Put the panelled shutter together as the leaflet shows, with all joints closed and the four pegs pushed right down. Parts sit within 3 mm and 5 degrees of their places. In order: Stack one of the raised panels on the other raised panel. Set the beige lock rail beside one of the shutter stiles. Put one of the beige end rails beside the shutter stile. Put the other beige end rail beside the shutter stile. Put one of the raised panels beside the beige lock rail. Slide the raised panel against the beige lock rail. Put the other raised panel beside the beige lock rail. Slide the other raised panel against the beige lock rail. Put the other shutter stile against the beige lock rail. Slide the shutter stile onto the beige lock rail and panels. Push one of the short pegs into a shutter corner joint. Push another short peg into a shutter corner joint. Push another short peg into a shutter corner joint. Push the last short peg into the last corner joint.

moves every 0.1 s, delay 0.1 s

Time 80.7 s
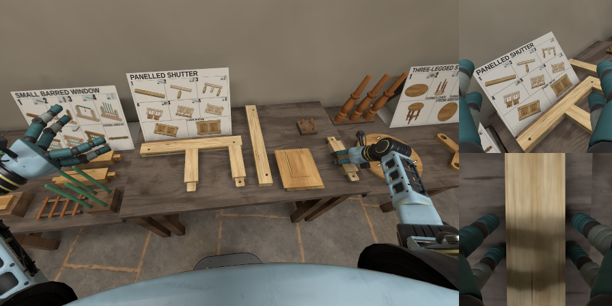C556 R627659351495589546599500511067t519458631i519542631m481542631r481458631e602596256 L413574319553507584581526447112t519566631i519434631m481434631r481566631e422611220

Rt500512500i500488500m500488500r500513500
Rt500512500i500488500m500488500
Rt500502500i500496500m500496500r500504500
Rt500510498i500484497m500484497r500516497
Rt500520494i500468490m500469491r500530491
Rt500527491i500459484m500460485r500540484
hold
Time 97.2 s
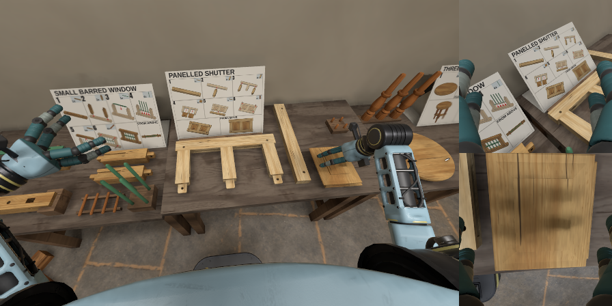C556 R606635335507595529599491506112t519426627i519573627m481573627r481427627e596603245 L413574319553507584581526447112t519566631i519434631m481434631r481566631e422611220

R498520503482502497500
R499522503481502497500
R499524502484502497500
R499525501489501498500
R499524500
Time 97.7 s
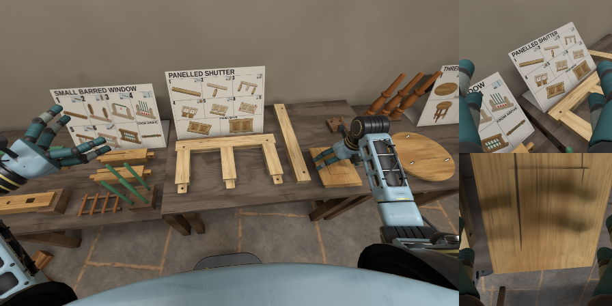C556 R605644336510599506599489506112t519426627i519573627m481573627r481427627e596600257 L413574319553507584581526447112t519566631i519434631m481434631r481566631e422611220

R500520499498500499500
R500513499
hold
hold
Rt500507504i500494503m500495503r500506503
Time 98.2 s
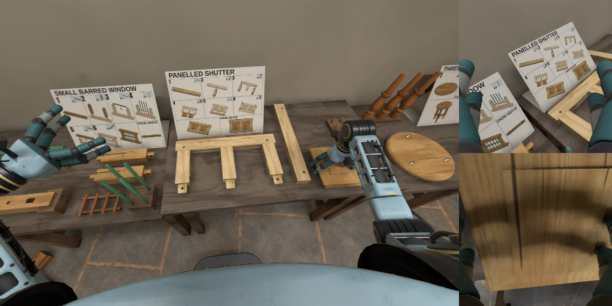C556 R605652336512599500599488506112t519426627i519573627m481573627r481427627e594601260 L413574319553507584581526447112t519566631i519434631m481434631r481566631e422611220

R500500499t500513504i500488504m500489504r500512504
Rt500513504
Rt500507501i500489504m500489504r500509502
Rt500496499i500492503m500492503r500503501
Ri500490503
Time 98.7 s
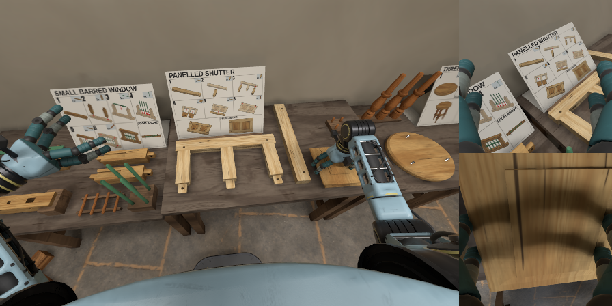C556 R605651336513599501599487506112t519435630i519570628m481570628r481435630e594601260 L413575319553507584581526447112t519566631i519434631m481434631r481566631e422611220

Ri500488503m500491503
Rt500499500m500489503
Rt500498500r500503502
Rt500503501i500486504m500487504r500512504
Rt500515505i500469506m500470506r500531506
Rt500527506i500452503m500452504r500548504
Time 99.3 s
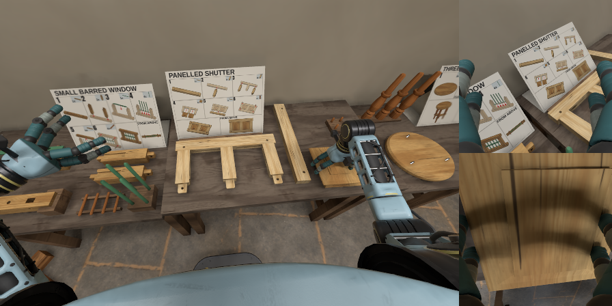C556 R606651337513599501599487506112t519430629i519566629m481567629r481432629e594601260 L413575319553507584581526447112t519566631i519434631m481434631r481566631e422611220

Rt500529505i500446500m500447501r500553501
Rm500447501r500553501
Ri500446500
Rt500526504i500447500m500448501
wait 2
R500497499
R500488499e506496500
R500471499
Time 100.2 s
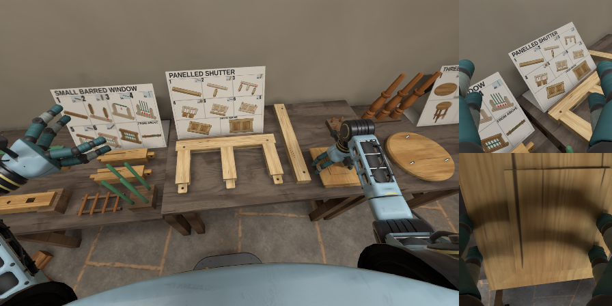C556 R605651337514599501599486506112t519436631i519564629m481564630r481436630e594601260 L413575319553507584581525447112t519566631i519434631m481434631r481566631e422611220

R498455498
R487448492501500501500
R474453486502499501500
R461470479503499500500
R451488474504499500500
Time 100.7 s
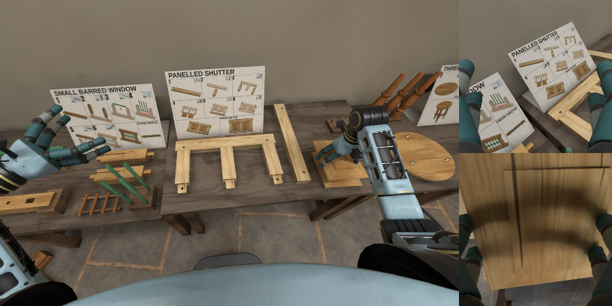C556 R601635334511599502599488507112t519435630i519564630m481564630r481436630e596599259 L413574319553507584581526447112t519566631i519434631m481434631r481566631e422611220

R446500471504499501500
R444505470504499501500
R443506470504499501500
R443506470504499501500e484512477
R443506470504499501500e484510478
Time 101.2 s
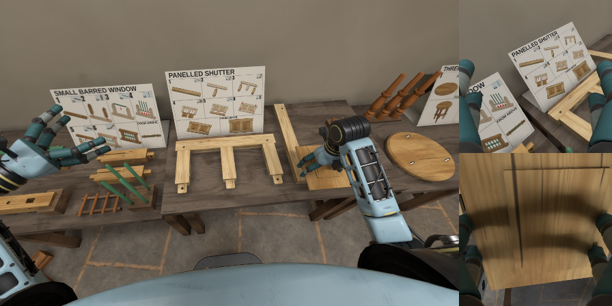C556 R580634324511599508599488508112t519435630i519564630m481564630r481436630e590606249 L413574319553507584581526447112t519566631i519434631m481434631r481566631e422611220

R443507470504499501500e484509480
R443507470504499501500
R443506470504499501500
R443506470504499501500
R443506470504499501500
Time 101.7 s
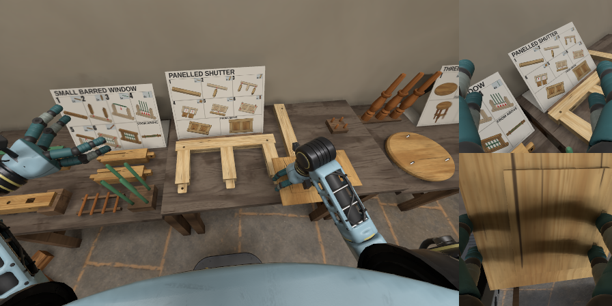C556 R556638312511598515599488508112t519435630i519564630m481564630r481436630e583610241 L413575319553507584581526447112t519566631i519434631m481434631r481566631e422611220

R445506471504499502500
R449506473504499502500e482505489
R459504478503499501500e486503493
R471503484503499501500e490502496
R484501490
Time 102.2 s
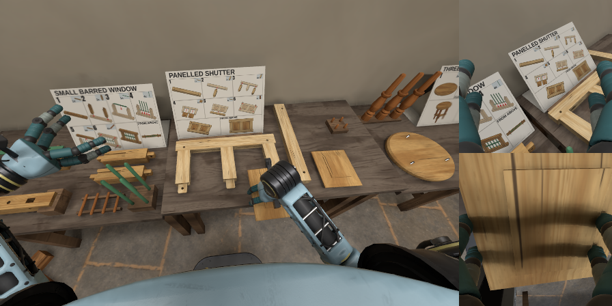C556 R533641302510597520599488509112t519435630i519564630m481564630r481436630e575612236 L413575319553507584581525447112t519566631i519434631m481434631r481566631e422611220

hold
hold
hold
hold
R498502496497500499500
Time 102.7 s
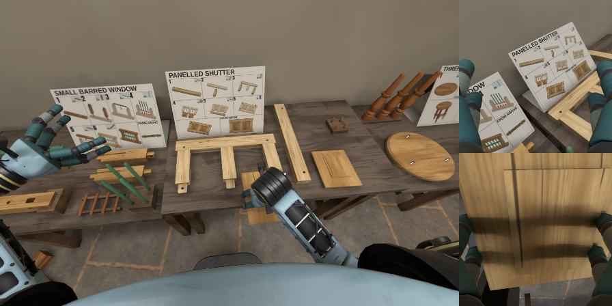C556 R529641299509597522599489509112t519435630i519564630m481564630r481436630e574613235 L413575319553507584581525447112t519566631i519434631m481434631r481566631e422611220

R496507493494501499500
R492516487490502497500
R489523483486502497500
R489528483486502497500
R492529486489501497500
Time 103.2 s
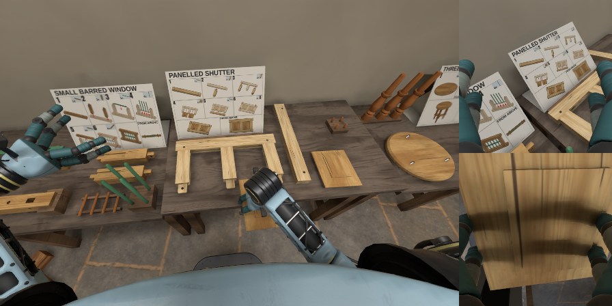C556 R526647295512599509599487509112t519435630i519564630m481564630r481436630e570613236 L413575319553507584581525447112t519566631i519434631m481434631r481566631e422611220

R496527493494501498500
R498523499
R499516505
R499508509
R499502513
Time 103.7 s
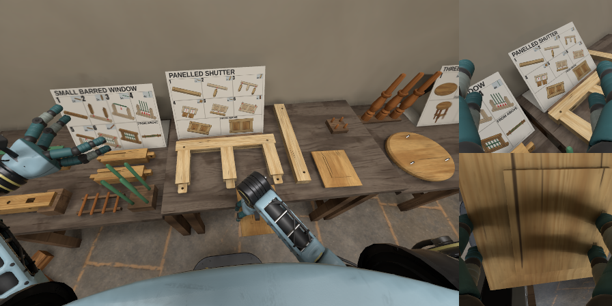C556 R524658294515599501599485508112t519435630i519564630m481564630r481436630e566614236 L413575319553507584581525447112t519566631i519434631m481434631r481566631e422611220

R499500516e497501515
R499500518
R499500518
R499500513
hold
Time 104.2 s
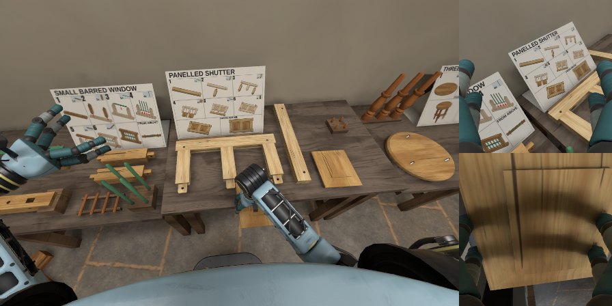C556 R524658301514599501599486508112t519435630i519564630m481564630r481436630e564614241 L413574319553507584581525447112t519566631i519434631m481434631r481566631e422611220

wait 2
R501499500
hold
R501500501
R501499502
R500499503
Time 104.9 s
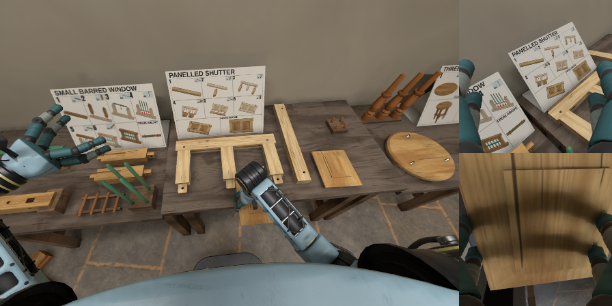C556 R524658302514599501599486508112t519435630i519564630m481564630r481436630e564614243 L413574319553507584581525447112t519566631i519434631m481434631r481566631e422611220

R500499504
R500499504
R500499504
R500499503
hold
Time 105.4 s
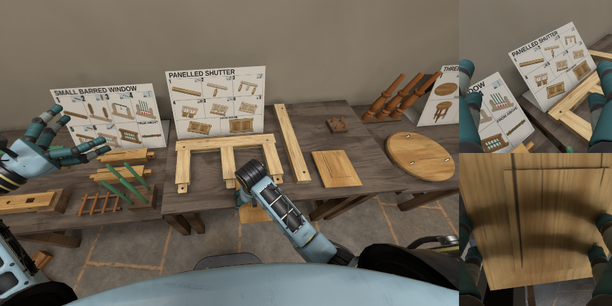C556 R523658304514599501599486508112t519435630i519564630m481564630r481436630e563614244 L413574319553507584581525447112t519566631i519434631m481434631r481566631e422611220

hold
hold
R500499506
R499499512
R499499517
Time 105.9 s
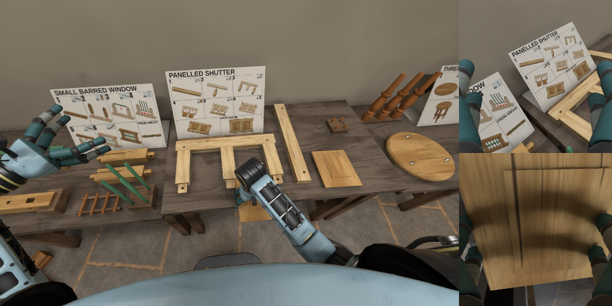C556 R523658306514599501599486509112t519435630i519564630m481564630r481436630e562614245 L413574319553507584581526447112t519566631i519434631m481434631r481566631e422611220

R499500517t500520505i500460504m500462504r500540504
R500500512t500507502i500487503m500487503r500513503
Rt500499500i500501500m500501500r500499500
Rt500497500i500503500m500503500r500497500
Rt500495499i500504500m500504500r500495499
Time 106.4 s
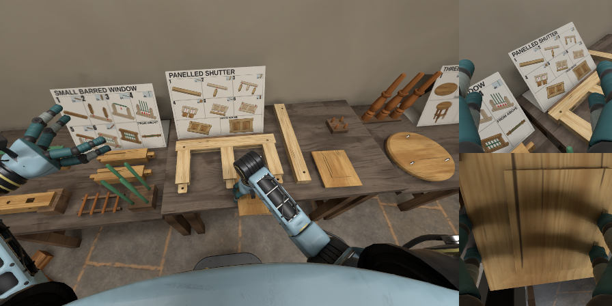C556 R523658311515599501599485508112t519434630i519566629m481566629r481434630e560614250 L413574319553507584581525447112t519566631i519434631m481434631r481566631e422611220

Rt500493497i500508498m500507498r500493497
Rt500496498i500506498m500505498r500495498
Ri500503499m500503499r500498499
R501498499t500501500i500499500m500500499
R501492499m500499500r500501500
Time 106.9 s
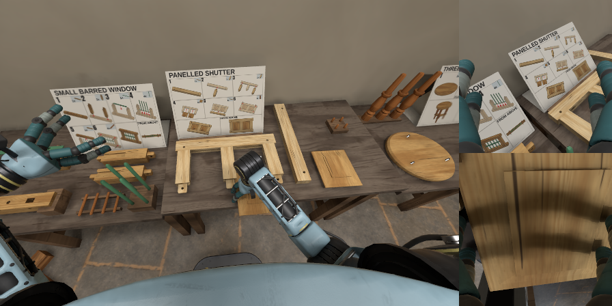C556 R523658311514599501599485508112t519428628i519573628m481573628r481427628e560614250 L413574319553507584581525447112t519566631i519434631m481434631r481566631e422611220

R501485498501500501500t500507503i500492503m500492503r500508503
R503481492506499502500t500512503i500488503m500489503r500513503
R506481483512499504500m500490503
R509486475517499506500t500512501i500488501m500488501r500512501e533499461
R511493471520499507500t500512500i500487500m500487500r500513500
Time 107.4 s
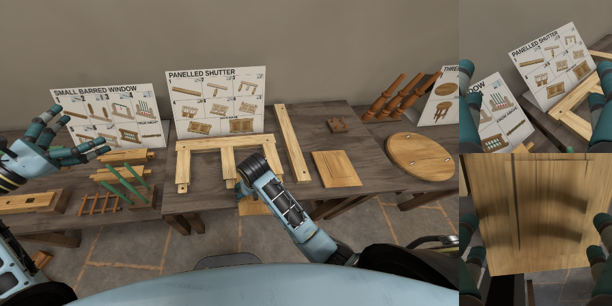C556 R524652308511599510599488508105t519440631i519561631m481562631r481439631e563614246 L413575319553507584581525447112t519566631i519434631m481434631r481566631e422611220

R511498469521498508500t500504501i500497501m500496501r500502501
R511500469521498508500t500508501i500487502m500487502r500514502
R511500469522498508500t500503500i500496500m500495500r500504500
R510502470521498508500t500509501i500485501m500485501r500515501
R508508474518498507500t500519499i500471497m500471497r500529497
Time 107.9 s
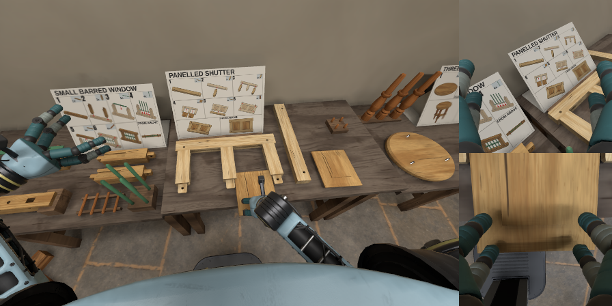C556 R528651297501592540600496507080t519451632i519548632m481548632r481453632e581609225 L413574319553507584581525447112t519566631i519434631m481434631r481566631e422611220

R505515481514498505500t500503500i500496500m500496500r500504500e527477476
R502518492509499503500t500493499i500510499m500510499r500490499
R500516503r500482499
R499511516m500511499
R498505526
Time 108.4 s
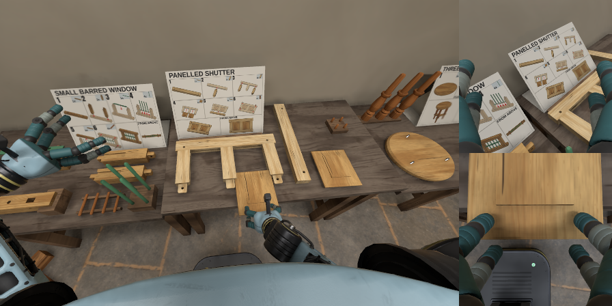C556 R529657293495584554600500509078t519452632i519546632m481546632r481454632e590601215 L413574319553507584581526447112t519566631i519434631m481434631r481566631e422611221

R497501533
R497500536e490513526
R497499537m500501500e490513528
R497499537r500499500e490511528
R497499537
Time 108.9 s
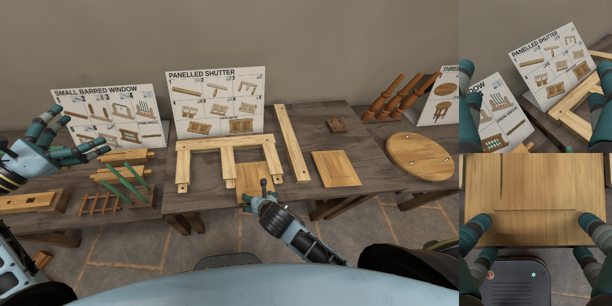C556 R528658307495584554600500509081t519451631i519549631m481549631r481451631e586606224 L413575319553507584581526447112t519566631i519434631m481434631r481566631e422611220

R496499536m500501500
R496499535
R497499533
R498499527
R499499519
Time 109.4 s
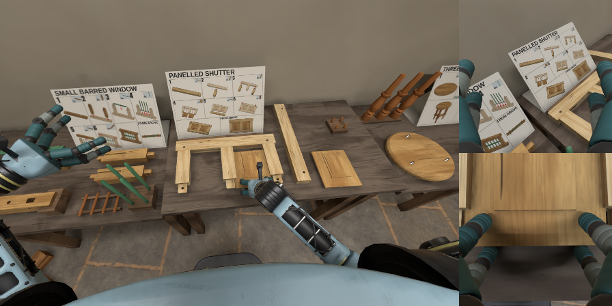C556 R526658322495584554600500509081t519451631i519549631m481549631r481451631e581611235 L413575319553507584581526447112t519566631i519434631m481434631r481566631e422611220

hold
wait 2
R500500500
hold
hold
R501499501
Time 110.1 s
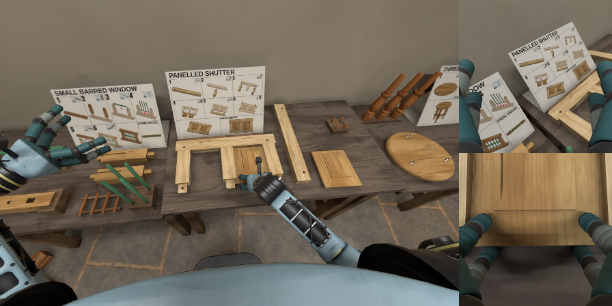C556 R526658325495584554600500509081t519451631i519549631m481549631r481451631e579611238 L413575319553507584581526447112t519566631i519434631m481434631r481566631e422611220

R500499503
R500500504m500499500
R500500505r500500501e501500507
R500500506
R500500506
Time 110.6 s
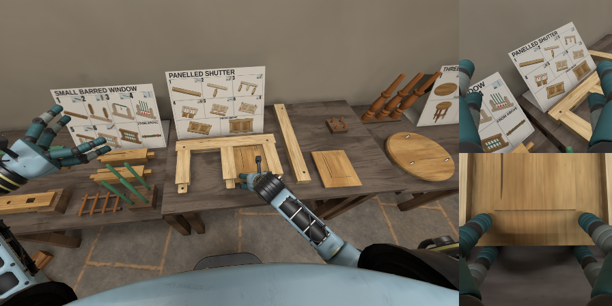C556 R526658327495584554600500509081t519451631i519549631m481549631r481451631e579611239 L413575319553507584581525447112t519566631i519434631m481434631r481566631e422611220

R500500506r500501500
R500499506
R500499506
R500500507
R500500509
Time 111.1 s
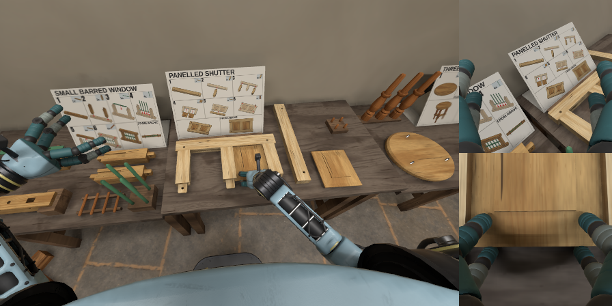C556 R526658329495584554600500509081t519451631i519549631m481549631r481451631e578612242 L413574319553507584581526447112t519566631i519434631m481434631r481566631e422611221

R501500500m500499500
Rr500501500
hold
R500500500500500500500
hold
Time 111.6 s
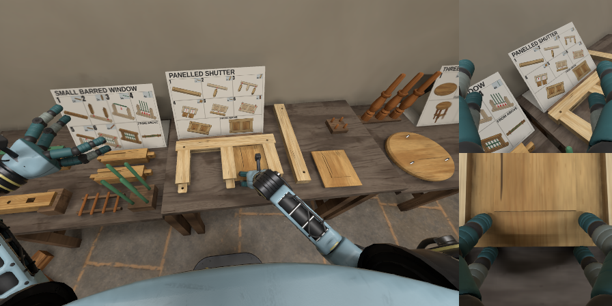C556 R526658329495584554600500509081t519451631i519549631m481549631r481451631e578612241 L413575319553507584581526447112t519566631i519434631m481434631r481566631e422611220

hold
R501498497t500498500i500502500m500502500r500498500
R501495494
R501481492m500502500r500497500
R503466492t500494500i500507500m500507500r500493500
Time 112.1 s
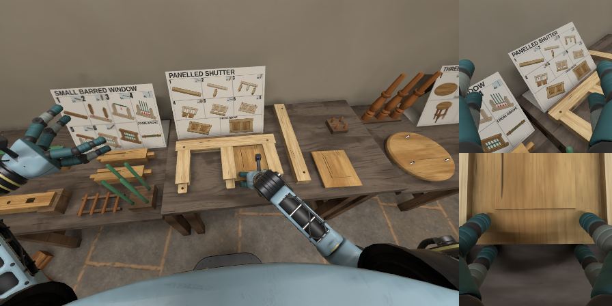C556 R526657328495584554600500509084t519449631i519550631m481550631r481450631e579611240 L413575319553507584581525447112t519566631i519434631m481434631r481566631e422611220

R510454495t500483499i500518499m500518499r500482499e510497502
R521452499499500500500t500478495i500522495m500522495r500478495e516494506
R537464503497500501500m500517495e525491504
R551479506496500501500r500491496e532487499
R561490507495501501500e536483495
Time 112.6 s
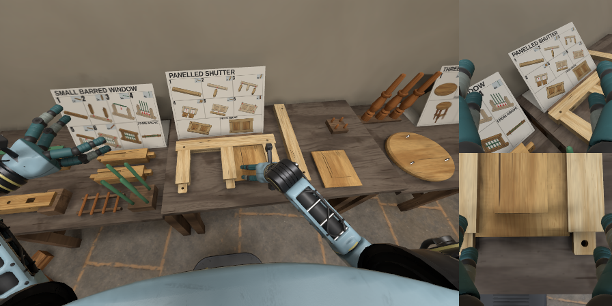C556 R534640327494585552600501509112t519428627i519571628m481571627r481428628e584610241 L413575319553507584581525447112t519566631i519434631m481434631r481566631e422611220

R564495507495501501500m500501500
R565497507495501501500
R565498508496501501500
R565499508496501500500
R565499508495500500500e527479496
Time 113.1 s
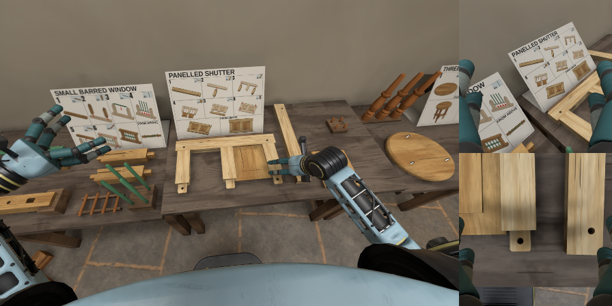C556 R561639330493588546600504508112t519426627i519573627m481573627r481426627e598602237 L413575319553507584581526447112t519566631i519434631m481434631r481566631e422611220

R565499507495500500500e525479498
R564498508495501501500e522480500
R564499507495501501500
R564499508496501501500
R564499507495501500500
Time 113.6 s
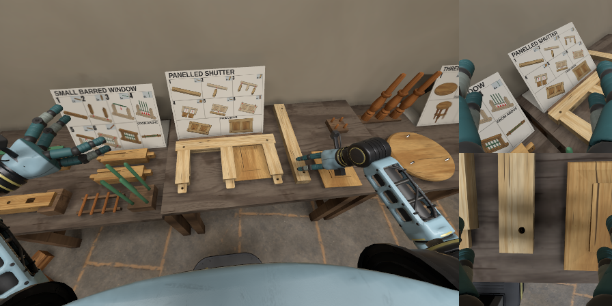C556 R588639333491591539600506508112t519426627i519573627m481573627r481426627e608593236 L413574319553507584581526447112t519566631i519434631m481434631r481566631e422611220

R564500507495501500500
R563501507495501500500
R559503507495501501500
R545506505496501500500
R529508503496501500500
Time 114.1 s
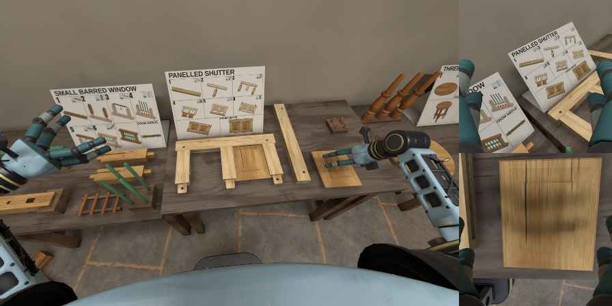C556 R614640336490594533599509506112t519426627i519573627m481573627r481426627e612588241 L413574319553507584581526447112t519566631i519434631m481434631r481566631e422611220

R515507500
hold
hold
hold
hold
hold
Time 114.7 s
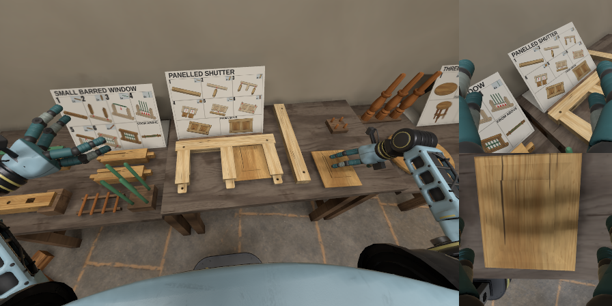C556 R620642336490595530599509505112t519426627i519573627m481573627r481426627e613587244 L413574319553507584581526447112t519566631i519434631m481434631r481566631e422611220

hold
hold
R498499499
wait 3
R500502500498500500500
R500505500495499500500
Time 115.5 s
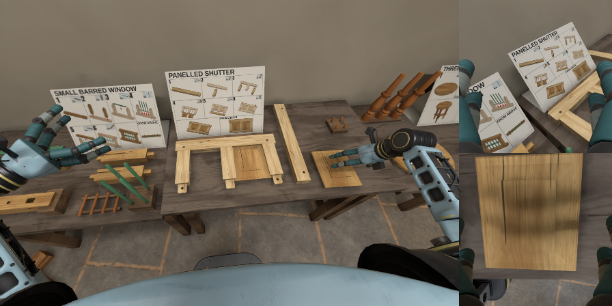C556 R619642336490595530599509505112t519426627i519573627m481573627r481426627e613587244 L413574319553507584581526447112t519566631i519434631m481434631r481566631e422611220

R500510501490499500500
R500515502486498501500
R500519503483498501500
R500522503482498500500
R500524502485498500500
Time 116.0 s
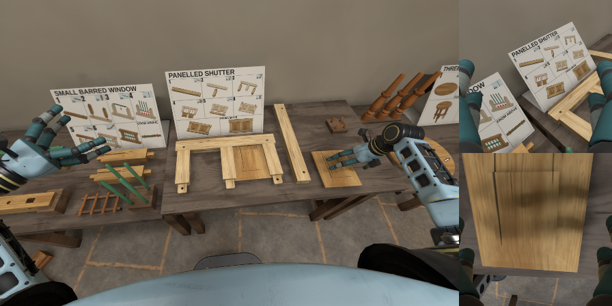C556 R619649337488599512599511506112t519426627i519573627m481573627r481426627e612587253 L413574319553507584581526447112t519566631i519434631m481434631r481566631e422611220

R499525501489499499500
R499523500494499499500
R499520499
R499512499
R500506499
